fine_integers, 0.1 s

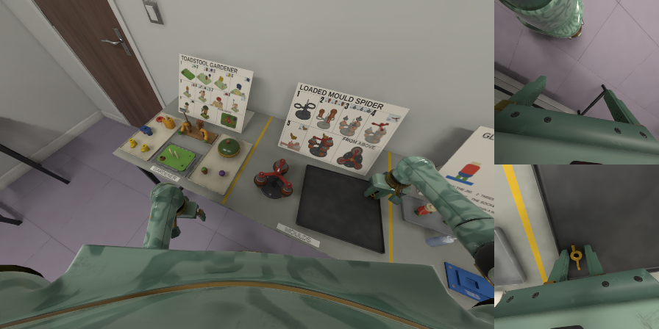R 407 -503 17, 1 0 -100, 22 97 1, 30. L 278 244 4, 0 0 -100, 0 100 0, 110. Base. Camera 107 4 660, 55 3 -83, 5 -100 0
40694,-50337,1716,3526,31168,79,3049,27766,24389,393,-2,-31411,-3,11000,0,0,0

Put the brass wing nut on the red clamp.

40716,-50348,1673,3525,31169,69,49,27774,24399,386,-1,-31413,-1,11000,-1,-1,-1
